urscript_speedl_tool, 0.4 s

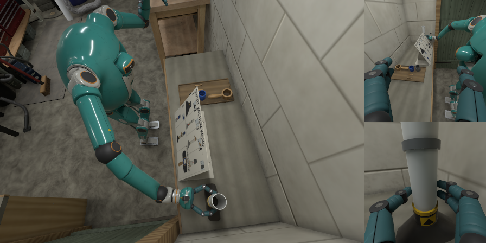R 68 795 0, 99 2 -13, -13 0 -99, 48, tips 0 -35 145, 12 31 147, -12 31 147. L -203 501 950, 25 32 -91, -97 11 -22, 126, tips 0 75 145, 12 -74 147, -12 -74 147. Base. Camera 1697, -8 89 44, 100 8 0

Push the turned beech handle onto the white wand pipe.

speedl(in_tool([0.007, -0.002, -0.037, 0.00, 0.00, 0.00]), a=5) # right
rq_move(60) # right
set_thumb([0.000, -0.059, 0.001]) # right
set_index([0.000, 0.062, 0.000]) # right
set_middle([0.000, 0.063, 0.000]) # right
speedl(in_tool([0.000, 0.000, 0.000, 0.00, 0.00, 0.00]), a=5) # left
rq_move(0) # left
set_thumb([0.000, 0.000, 0.000]) # left
set_index([0.000, 0.000, 0.000]) # left
set_middle([0.000, 0.000, 0.000]) # left
set_base([0.000, 0.000, 0.000])
